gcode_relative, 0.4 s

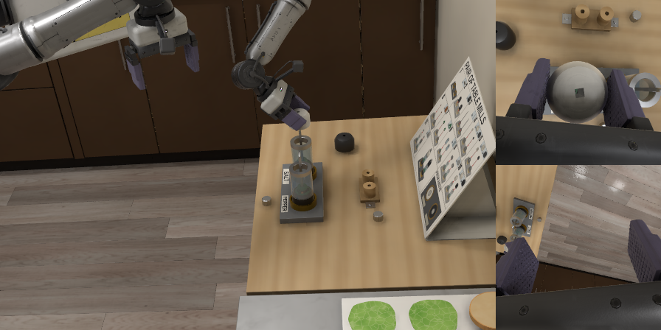R 524 34 1463, 0 0 -100, 0 -100 0, 94. L 205 458 1047, 43 56 -70, 79 -61 0, 55. Base. Camera 1762 -337 2127, -76 31 -57, 44 89 -11

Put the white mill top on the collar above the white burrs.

T2 G91 G1 X-0.2 Y-0.2 Z-19.1 A0.0 B0.0 C0.0 S45.3
